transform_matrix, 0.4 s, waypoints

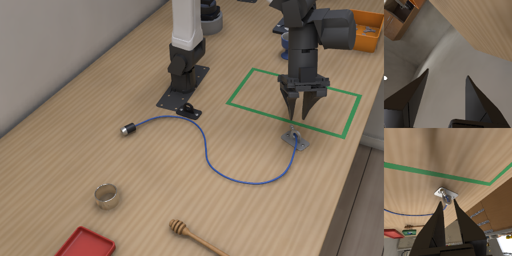R 369 -368 50, 19 -43 -88, 92 40 0, 24. L 353 297 119, 98 1 -18, -9 87 -48, 75. Camera 464 -1048 644, -34 65 -68, 91 41 -6
right matrix: -0.350 0.918 0.188 0.369 0.809 0.397 -0.434 -0.368 -0.473 0.001 -0.881 0.050; gripper: 0.024
left matrix: -0.152 -0.093 0.984 0.353 -0.492 0.871 0.006 0.297 -0.857 -0.483 -0.178 0.119; gripper: 0.075

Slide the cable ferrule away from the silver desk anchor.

right matrix: -0.354 0.866 0.353 0.367 0.812 0.471 -0.344 -0.366 -0.464 0.165 -0.870 0.043
